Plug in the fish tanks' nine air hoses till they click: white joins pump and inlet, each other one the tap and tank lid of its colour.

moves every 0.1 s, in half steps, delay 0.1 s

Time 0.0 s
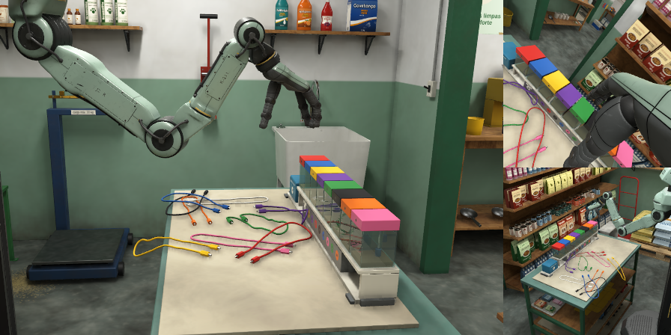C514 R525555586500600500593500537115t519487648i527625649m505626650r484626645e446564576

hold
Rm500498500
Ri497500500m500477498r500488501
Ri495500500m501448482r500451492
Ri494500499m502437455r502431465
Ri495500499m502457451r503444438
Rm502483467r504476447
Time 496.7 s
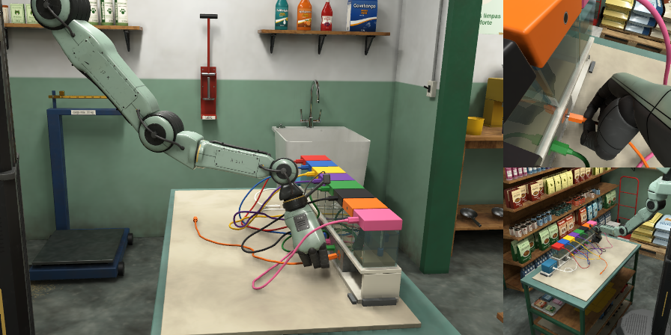C514 R551642555537587534506534406000t518546628i525564631m508552581r487550572e442561578

R510496503m500500502r500500503
Rt504505499m500500502
hold
hold
R507492503
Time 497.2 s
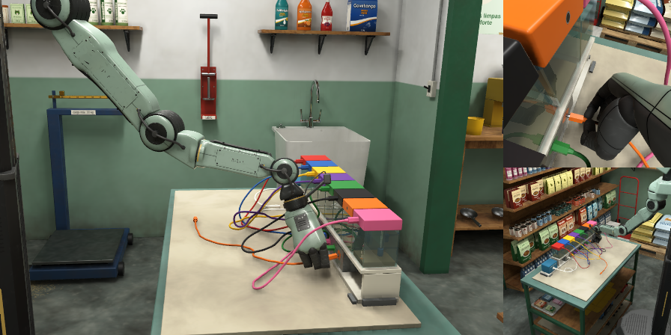C514 R551642555537587534506534406000t518547628i525565632m508553585r487549576e443561578

R506490505
R505488507
R505488507
R506490505
R506492505
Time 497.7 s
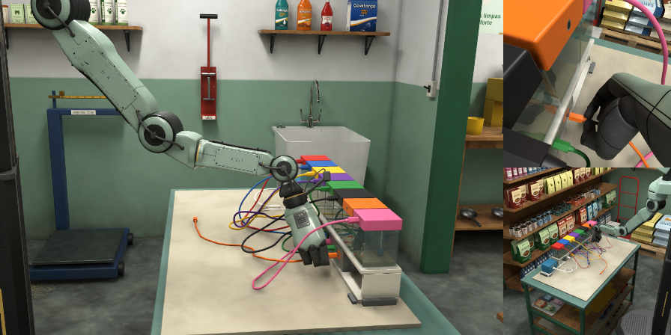C514 R551640555537587534506534406000t518547628i525565632m508553586r487549576e441562579

Rt504506498i501493496
hold
Rt505507497i502492495m500500499r500500499
hold
Rt505508497i502491495
R510496503t505509496i502490494m500500499r500500499
R513496503
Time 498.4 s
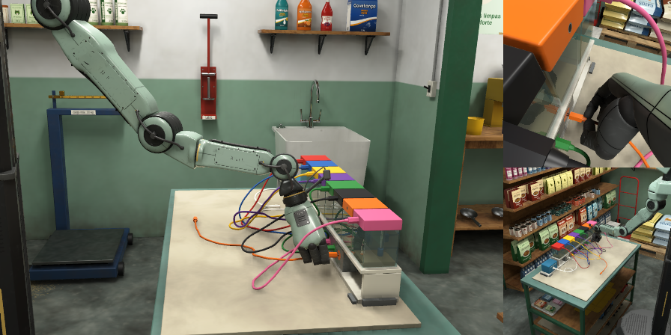C514 R551640556537587534506534406000t519547628i525565632m508553585r487549575e441562579

R515496504
R516494505t504510495i500488493m500500499
R530488511
R541486513t505511495r500500499
R541484513t506512494i503487492m500500499
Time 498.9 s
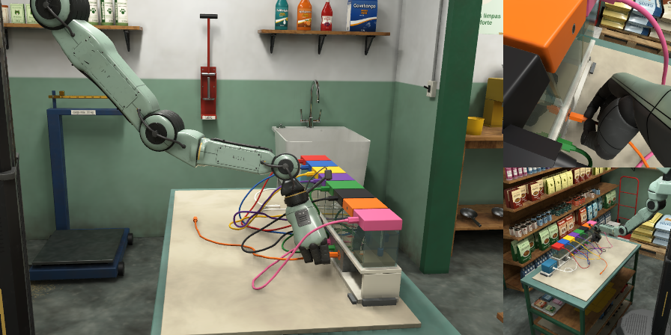C514 R552640556536587534505534406000t518547628i525565632m508553583r487549574e443560579

R532486508
R520490503t506513493i503485491
R510494500
R507494501
Rt506514492i503484490m500500499r500501499
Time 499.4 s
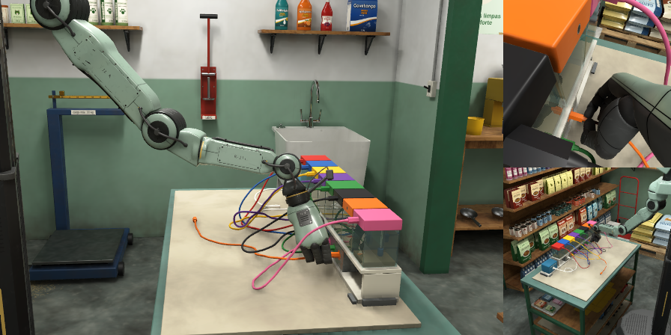C514 R552640556536587534506534406000t519548628i525565632m508553583r487549574e443560579

Rt506515492i503483490
Rt506516491i503483489m500500499r500500499
hold
R506496502t505510494i502489492m500500501r500499501
R503500500t504500498i500500497m500500505r500499505
R500500500t504493500i499507499m500500503r500499507
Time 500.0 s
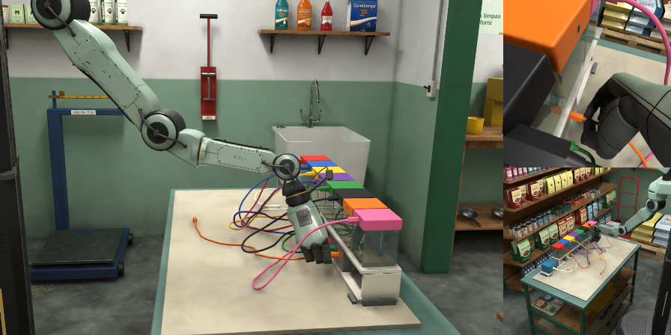C514 R552640556537587534506534406000t518547628i525565632m508553582r487549573e443561579

Rt504492501i499508499m499500503
R496494499t503492501i499507500m499500503
R490492497t501497500i500503500
R483488492t499500500m500500503
R475486490t499501500
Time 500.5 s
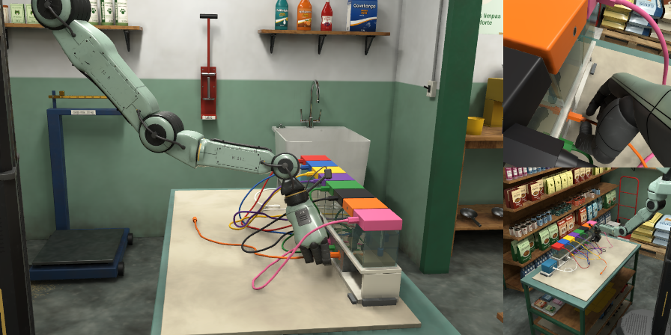C514 R551639556537586534506534406006t523538628i524574630m508553588r487548580e441562579

R458478485i500499500
R444470481500498500500
R434466480500496500500
R427466485498492499500
R421468490497488498500
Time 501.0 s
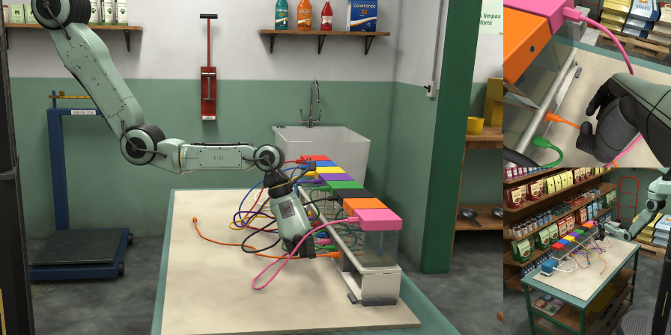C514 R539632551537587534508534406004t522539628i524573630m508552589r487548580e427572579

R417470495496480499500
R411474503493464497500
R406478512489450494500
R406482522489444491500
R413488532492440491500
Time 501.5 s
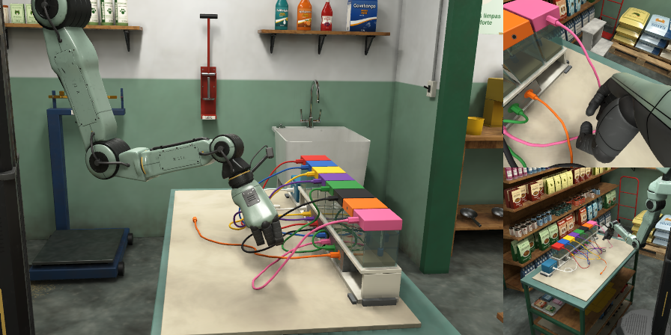C514 R515624551530588537534527410004t522539628i524573630m508552589r487548580e402582582

R418494542493438489500
R427498549496436489500
R434502557498436490500
R436506564498434490500
R437510572500430490500
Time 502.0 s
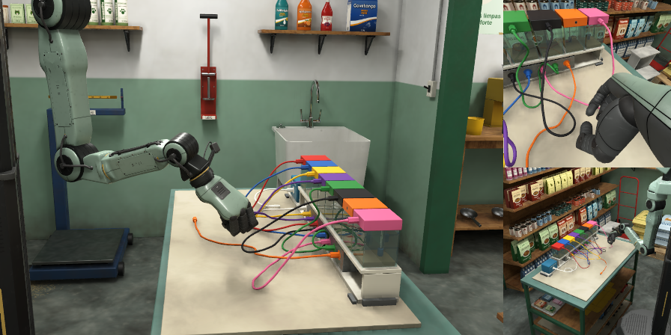C514 R492622563514589544580516443004t522539628i524573630m508552589r487548580e380585588

R439514582503428490500
R439520595503422490500
R439526605505418491500
R446532613506424492500
R453538619508432493500
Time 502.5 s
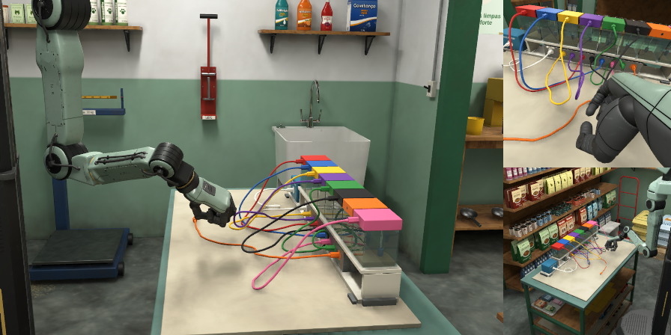C514 R474626588490588546599506510004t522539628i524573630m508552589r487548580e373585592

R462544621508444496500
R469548616507458498500
R478546601505472497500
R486538581504482498500
R492526555503490500500
